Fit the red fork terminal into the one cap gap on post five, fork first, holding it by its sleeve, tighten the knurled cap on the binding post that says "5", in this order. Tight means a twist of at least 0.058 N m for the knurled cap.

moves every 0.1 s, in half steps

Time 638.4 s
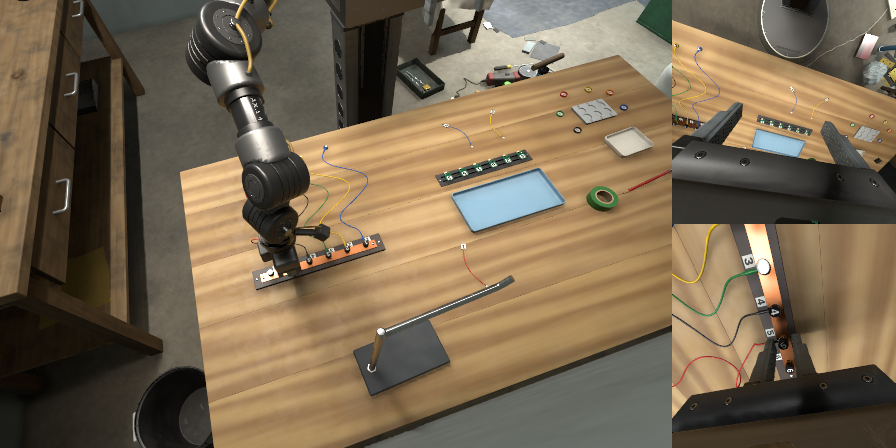C560 R466687329500600499532499405023e450589384 L556616443500600500592500539110e609517470

R500500500500502500477
hold
hold
R500500502
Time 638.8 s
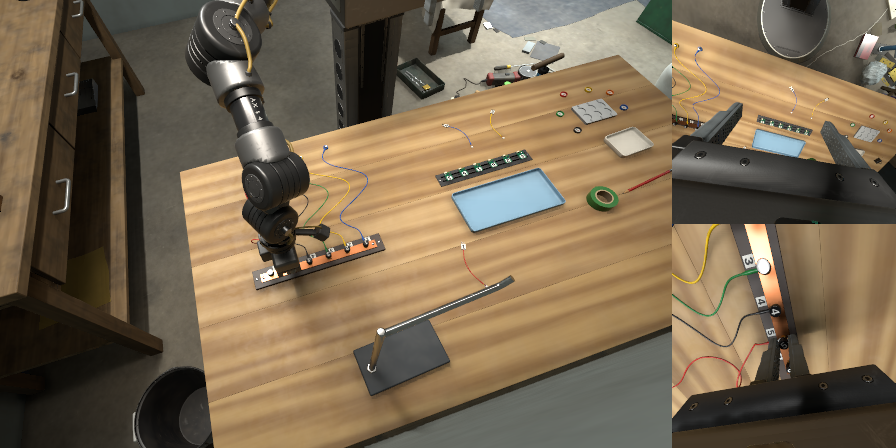C560 R465687329500600500531500405013e450589384 L556616443500600500592500539110e608517470

hold
hold
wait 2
R500500500500544500500
R500500500500590500500
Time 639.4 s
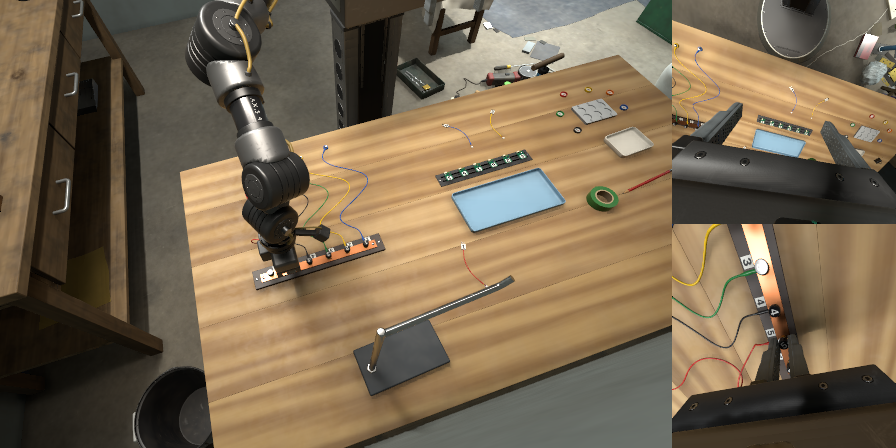C560 R465687329500600500523500403013e449590384 L556616443500600500592500539110e609517470

R500500500500616500500
R500500500500620498500
R500500500500618498500
R500500500500620500500
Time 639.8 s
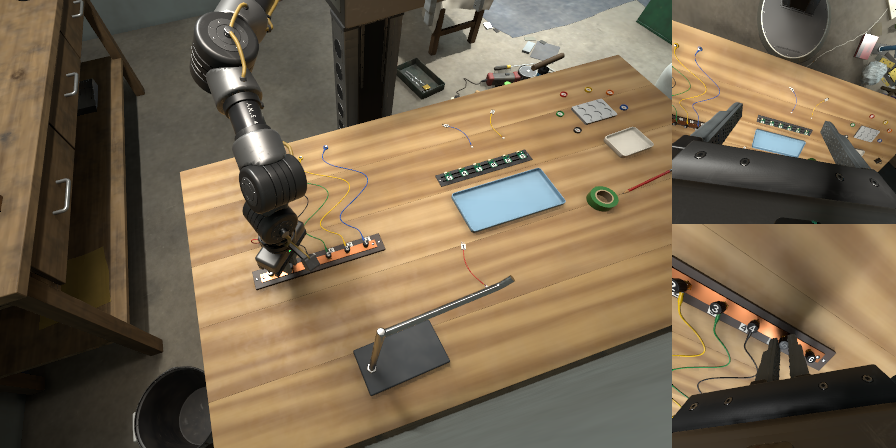C560 R465687329500600500445500416013e448594384 L556616443500600500592500539110e609517470

R500500500500618500500
R500500500500620500500
R500500500500620500500e500512500
R500500500500620500500
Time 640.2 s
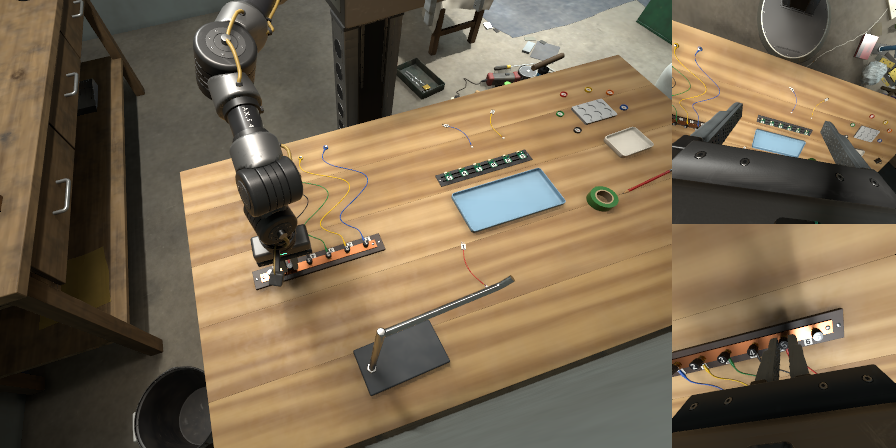C560 R465687329500600500401500483013e448598384 L556616443500600500592500539110e609517470

R500500500500618500500e502502498
R500500500500618500500e500496502
R500500500500618500500
R500500500500620502500e504498502
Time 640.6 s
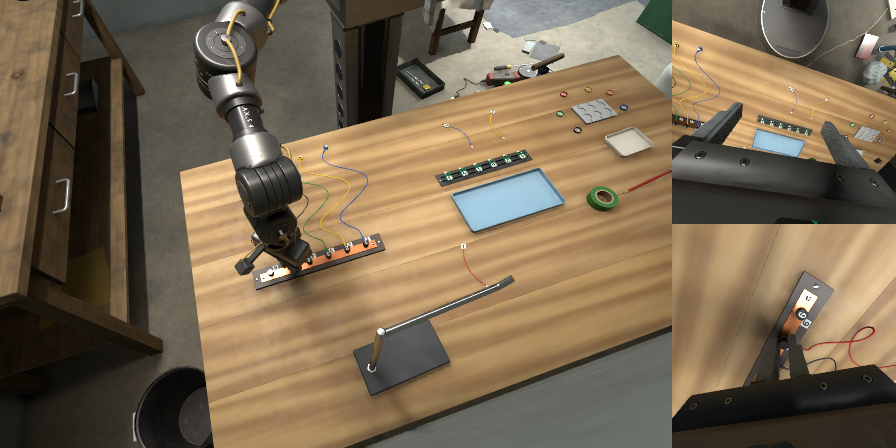C560 R465687329500600500419500559013e448598384 L556616443500600500592500539110e609517470

R500500500500620502500e506496498
R500500500500618500500
R500500500500620500500e500504500
R500500500500620500500e500498502
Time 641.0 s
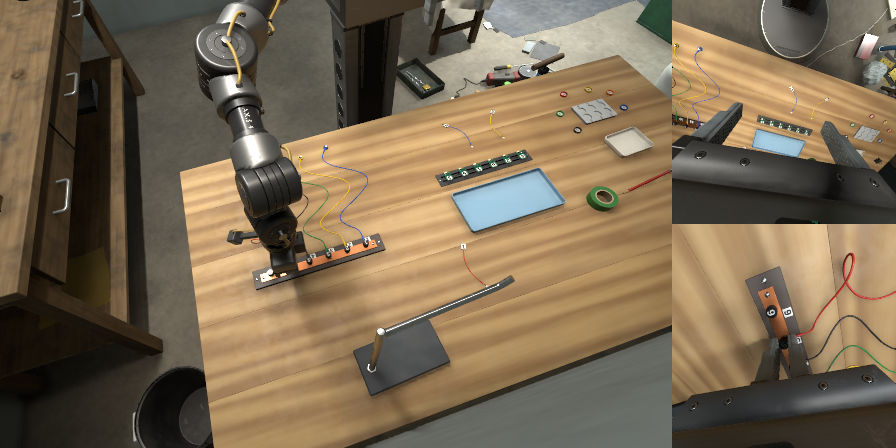C560 R465687329500600500489500599013e448599384 L556616443500600500592500539110e609517470

R500500500500618500500
R500500500500618500500e500498502
R500500500500618500500
R500500500500620500500e500496500
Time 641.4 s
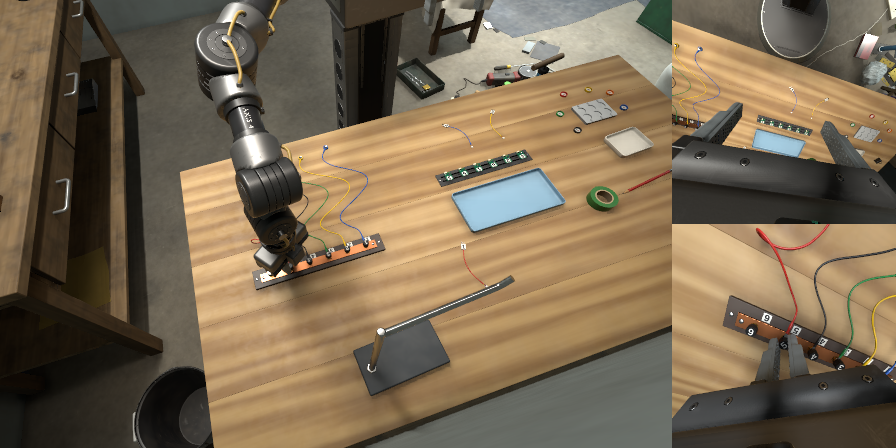C560 R465687329500600500565500576013e449598384 L556616443500600500592500539110e609517470

R500500500500620500500
R500500500500618500500e500496498
R500500500500620500500
R500500500500620500500e500496498
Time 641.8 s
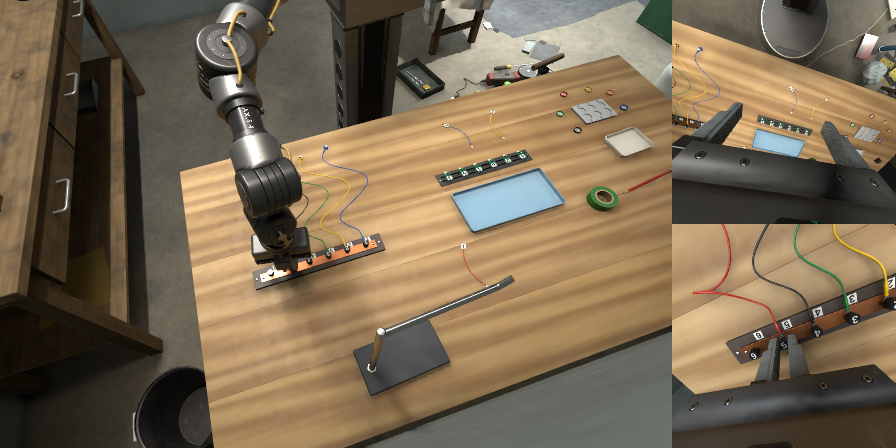C560 R465687329500600500600500505013e449599384 L556616443500600500592500539110e609517470

R500500500500618500500
R500500500500612500500
R500500500500574500500
hold
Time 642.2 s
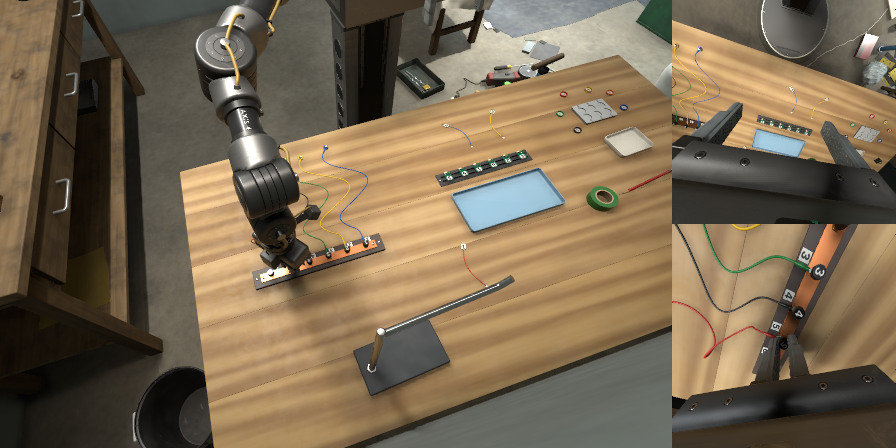C560 R465687329500600500579500438013e448600384 L556616443500600500592500539110e609516469

R500500500500506500500
hold
hold
R500500500500500500510
hold
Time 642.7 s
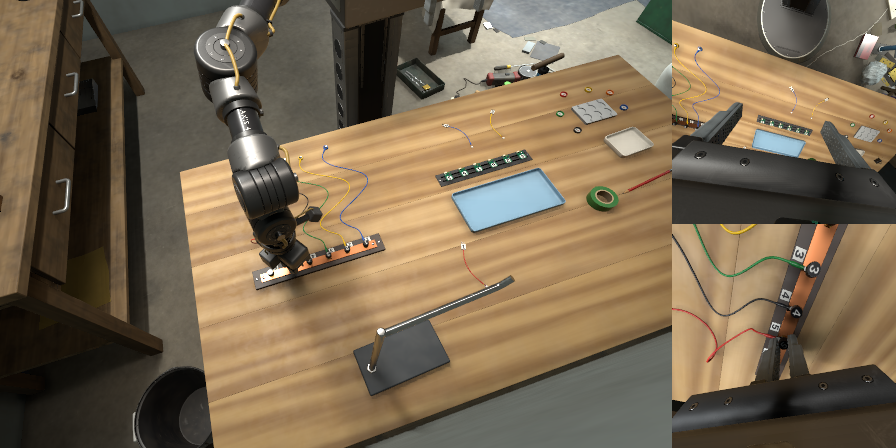C560 R465687329500600500577500436013e448600384 L556616443500600500592500539110e609516469

hold
hold
R500500500500476500500
R500500500500434500500
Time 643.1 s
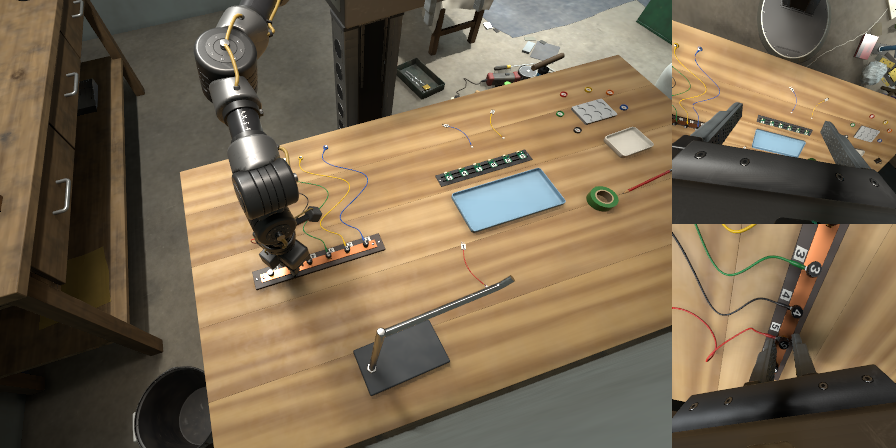C560 R465688329500600500580500440023e448600384 L556616443500600500592500539110e609516469

R502498500500402500500e504480496
R502498500500390500500
R500498500500388500500
R500500500500386500500
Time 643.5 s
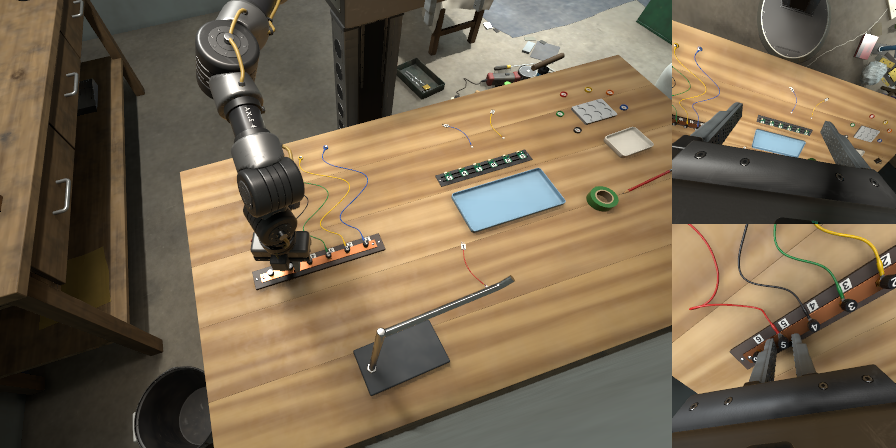C560 R465687329500600500600500507023e449597384 L556616443500600500592500539110e609517470

R500500502500386500500
R500498500500388500500e504478498
R500498500500388500500
R502498500500388500500
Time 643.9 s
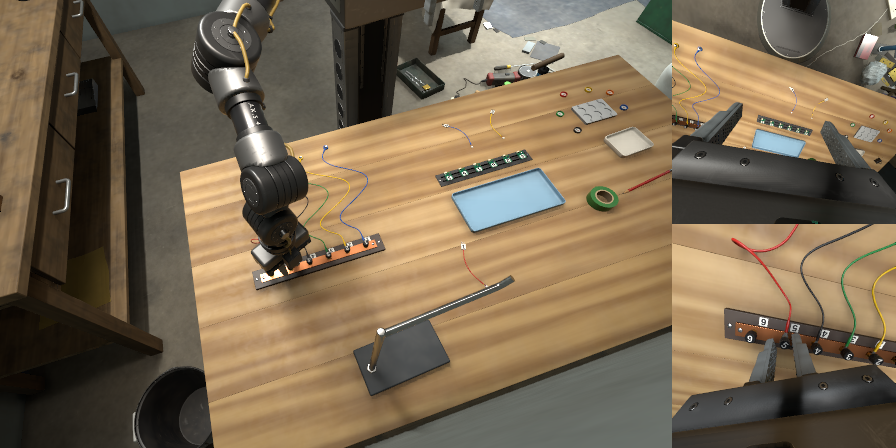C560 R465687329500600501567500575023e450593383 L556616443500600500592500539110e609517470

R500500502500386500500e500496500
R500500500500386500500e498508500
R498500500500388500500
R500500500500386500500e500500500
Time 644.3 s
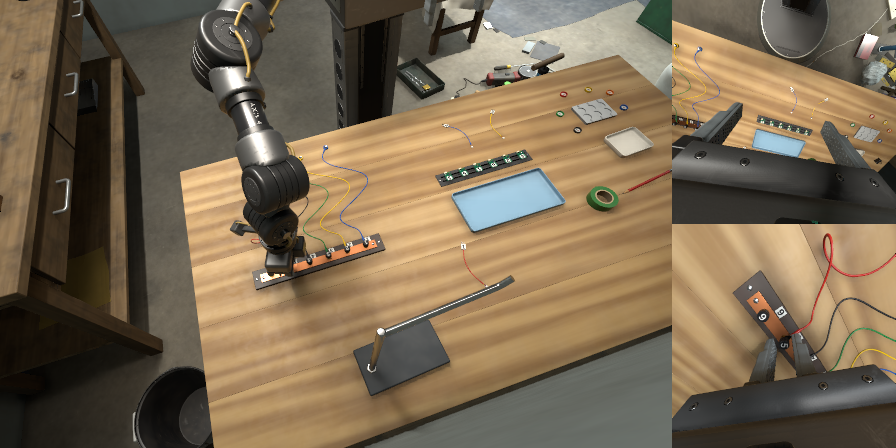C560 R465688329500600501495499600023e450593383 L556616443500600500592500539110e609517470

R500498500500386500500
R500500500500388500500e500502498
R500500500500388500500
R500500500500386500500e496502500
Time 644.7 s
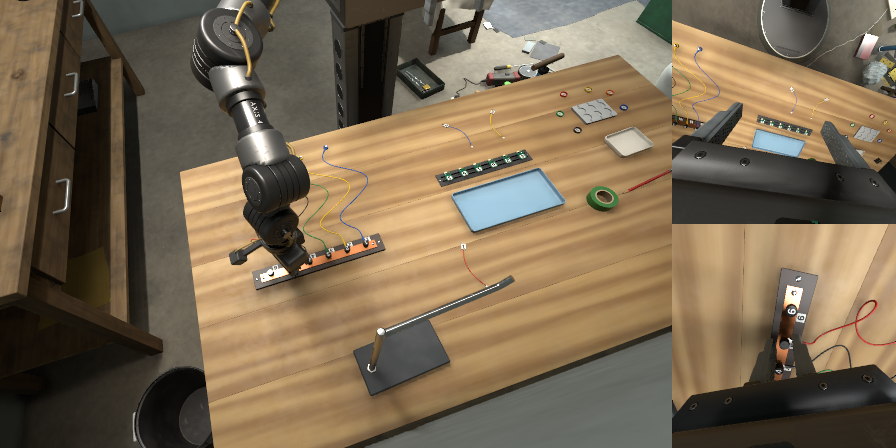C560 R465688329499600500426499568023e450592383 L556616443500600500592500539110e609517470

R500498500500386500500 Le500500500
R500500502500388500500e496502500
R502498500500410500500
R500502502500452500500
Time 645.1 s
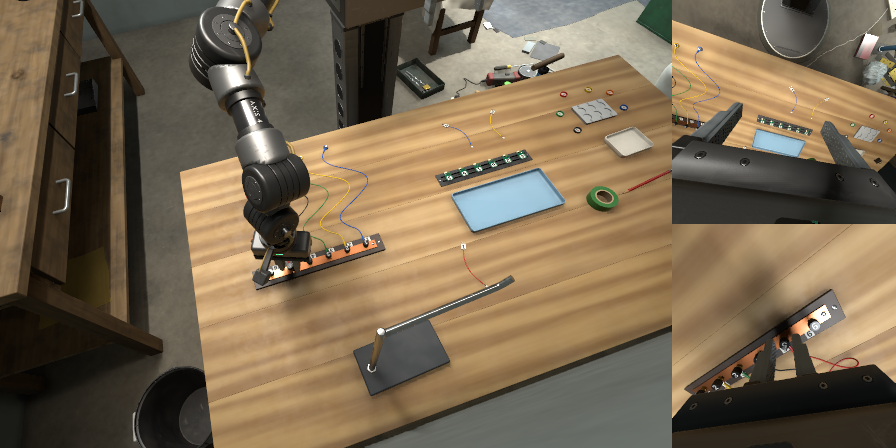C560 R465687329499600500400499501023e450592384 L556616443500600500592500539110e609517469

hold
hold
R500500500500500500477
hold
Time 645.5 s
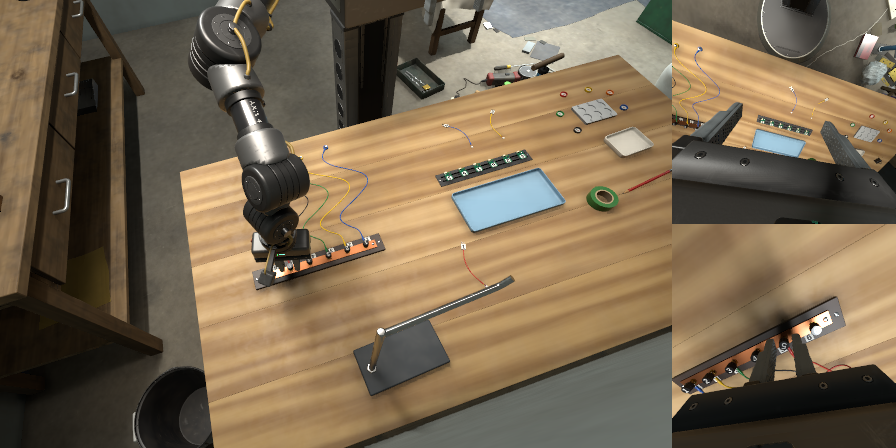C560 R465687329500600500400499494023e449592384 L556616443500600500592500539110e609517470

hold
hold
hold
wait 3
R500500500500544500500
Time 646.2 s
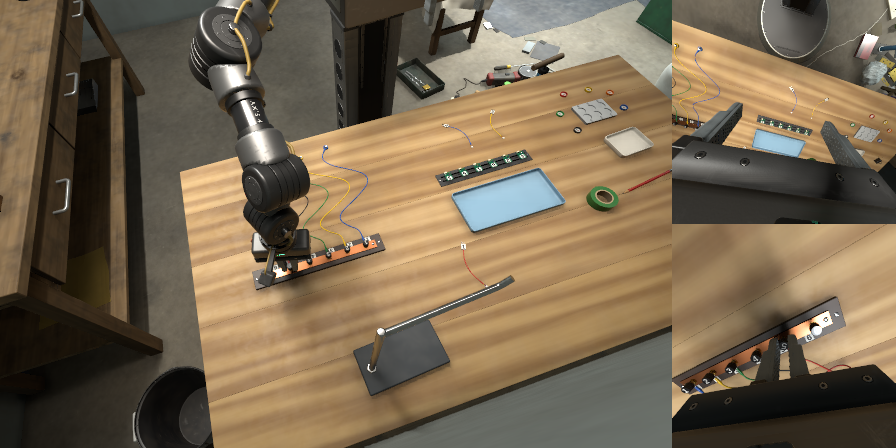C560 R465687329499600500400499494013e450592384 L556616443500600500592500539110e609517470

R500500500500586500500
R500500500500610500500
R500500500500612500500
R500500500500612500500
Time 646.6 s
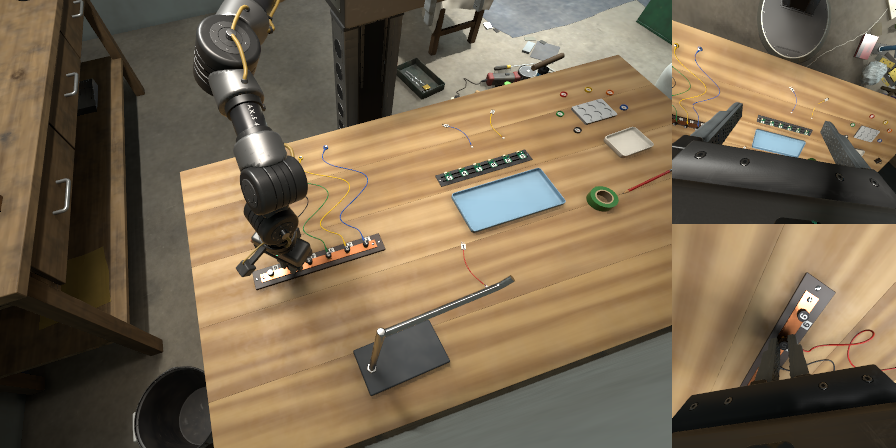C560 R465688329499600500417499556013e449595384 L556616443500600500592500539110e609517470

R500500500498612500500
R500500500498612500500
R500500500500612500500e500506502
R502500500500612500500e504498502
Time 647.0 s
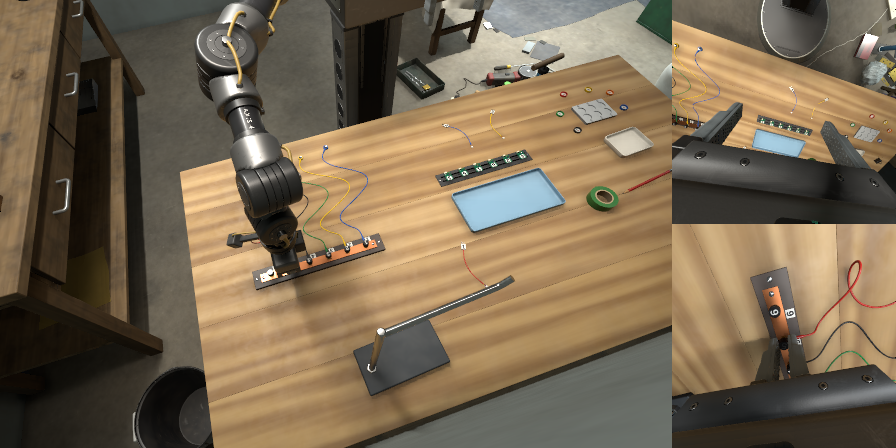C560 R465688329499600500480500598013e449598384 L556616443500600500592500539110e609517470

R502500500500612500500e502496502
R502500500500612500500
R502500500500610500500e500500502
R500500500500612500500
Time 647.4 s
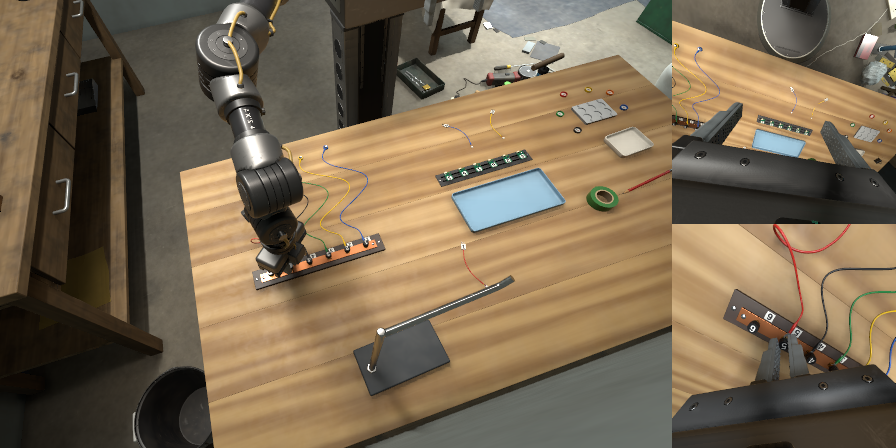C560 R465688329500600501554500584013e449598384 L556616443500600500592500539110e609517470

R500500500500612500500e500498502
R500500500500612500500e500496502
R500500498498604500500
R500500498498570500500
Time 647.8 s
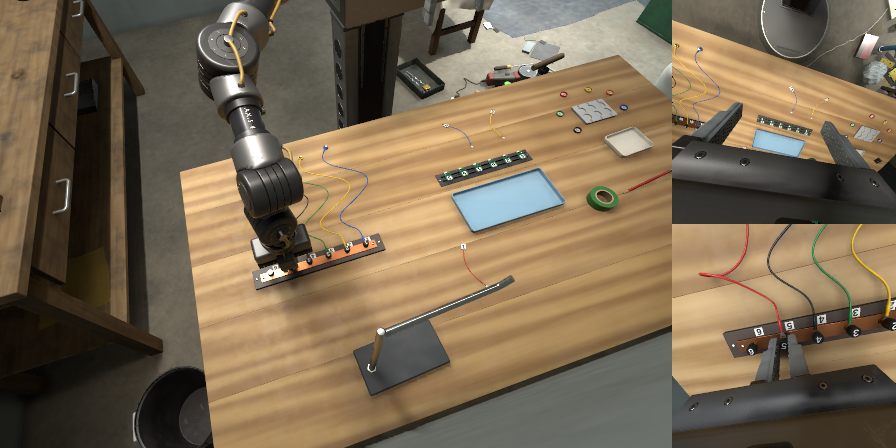C560 R465688329500600501597500525013e449598384 L556616443500600500592500539110e609517470

R500500498500530500500
hold
hold
hold
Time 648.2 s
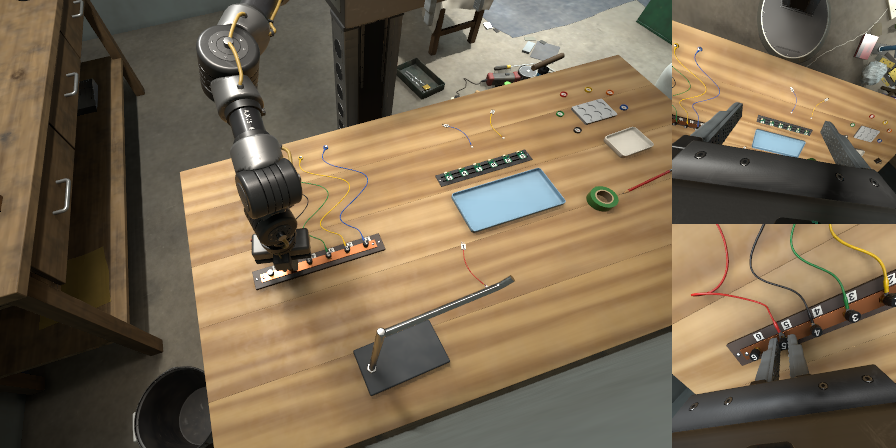C560 R465688329500600501599500512013e449599384 L556616443500600500592500539110e609517470

R500500500500500500517
hold
hold
hold
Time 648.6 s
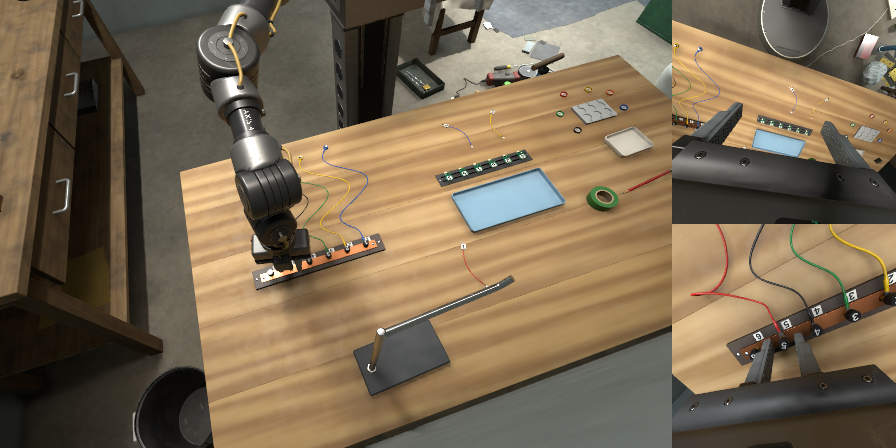C560 R465688329500600501599500511030e449599384 L556616443500600500592500539110e609517470

R500492500
R500478500e490478502
R494460502498498500506e482460502 Le500500502
R482442504e472448507
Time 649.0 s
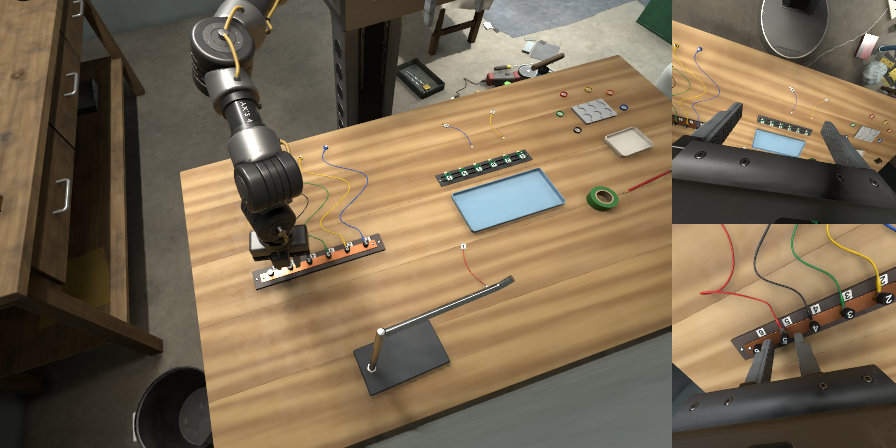C560 R465682329500600500599500512030e447596384 L556616443500600500592500539110e609518471

R468428505500500500511e470440509
R452428509e462440515
R444426509502500500504
R442426507e464446519
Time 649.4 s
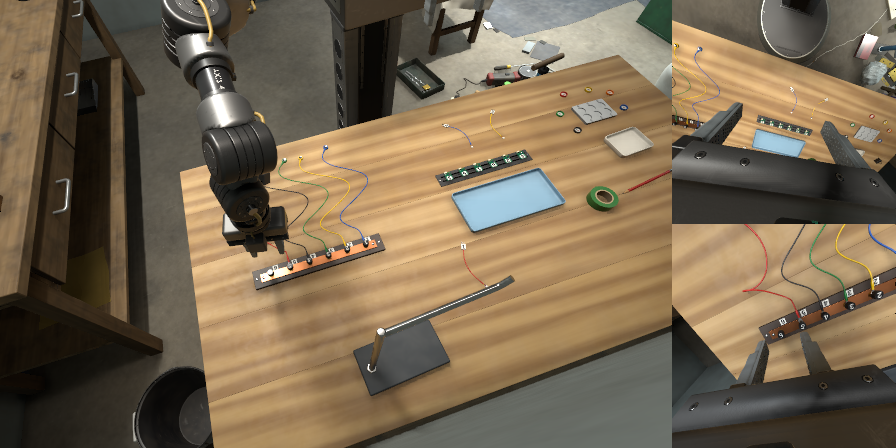C560 R455668331500600500599500512045e440584387 L556616443500600500592500539110e609517470

R452440507500500500500e470456517
R464456505e476468514
R480476504
hold
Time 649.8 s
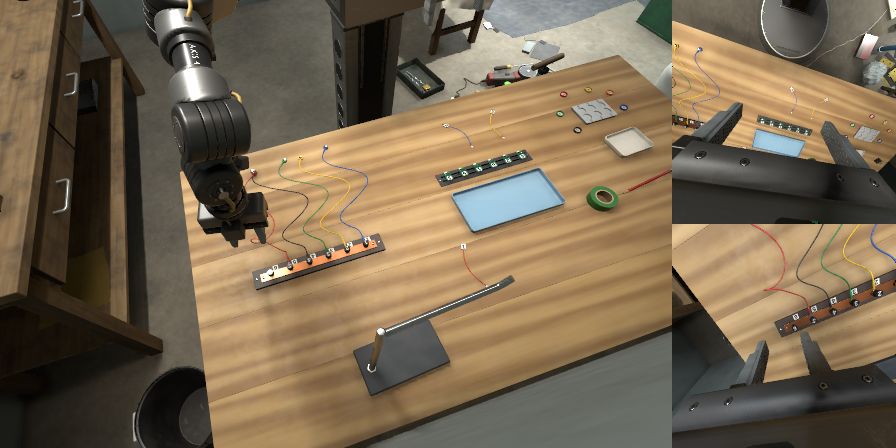C560 R449660332500600500599500512045e435577390 L556616443500600500592500539110e608517470

hold
R500500500
hold
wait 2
R508508500500508500500
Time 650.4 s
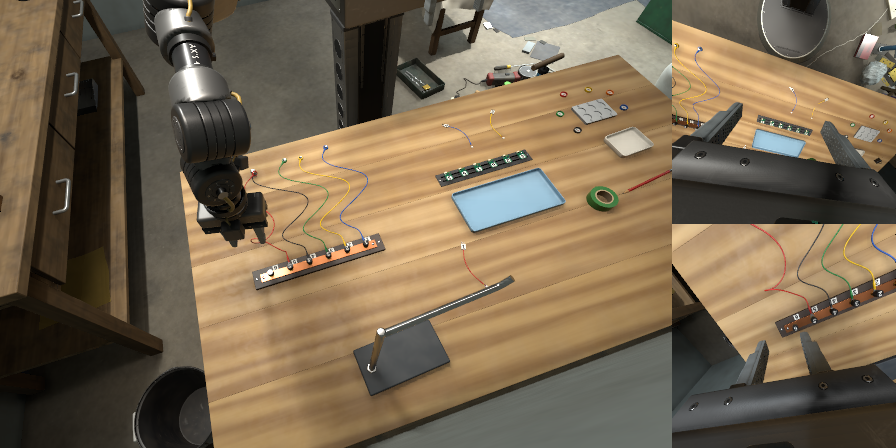C560 R449660332500600500599500512045e436577390 L556616443500600500592500539110e608517470

R516518498500518500494
R524530497500528500500
R530536495500534500490
R534540497500538500500
